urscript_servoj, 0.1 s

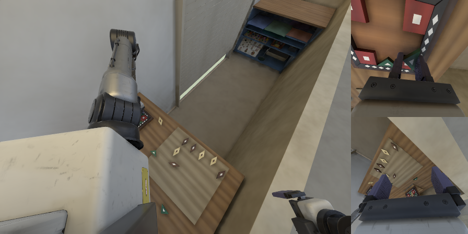R joints 84 29 -79 107 88 -99 78, 480 -80 1244, 0 0 -100, 0 -100 0, 94. L joints -42 90 -59 105 -37 -19 73, -31 557 878, -1 0 -100, 80 61 0, 30. Torso joints 538. Base. Camera 170 63 1668, 8 46 -88, 99 -16 0
servoj([1.4707, 0.5042, -1.3835, 1.8752, 1.5281, -1.7289, 1.3593]) # right
rq_move(0) # right
servoj([-0.7394, 1.5776, -1.0324, 1.8345, -0.6418, -0.3240, 1.2725]) # left
rq_move(174) # left
set_torso([0.538])
set_base([0.000, 0.000, 0.0000])

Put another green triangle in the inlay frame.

servoj([-0.7447, 1.5626, -1.0419, 1.7800, -0.7614, -0.3035, 1.3889]) # left
rq_move(254) # left
set_base([0.000, 0.000, -0.0002])
